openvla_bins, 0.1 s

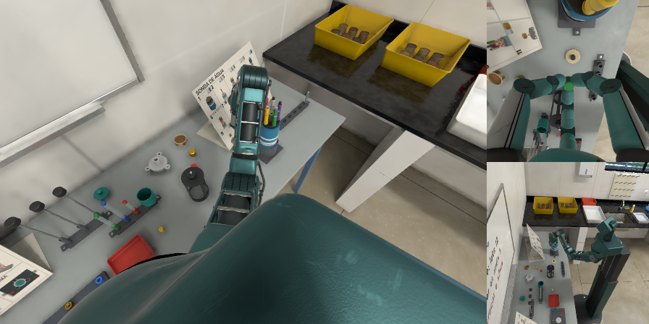R 2 -125 725, 0 54 84, 28 81 -52, 10, tips 0 -12 151, 12 7 151, -12 7 151. Base. Head -56 57. Camera 1593, 0 -54 -84

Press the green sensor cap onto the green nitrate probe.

136 120 123 128 128 128 0 128 128 128 128 128 128 128 128 128 128 128 128 128 128
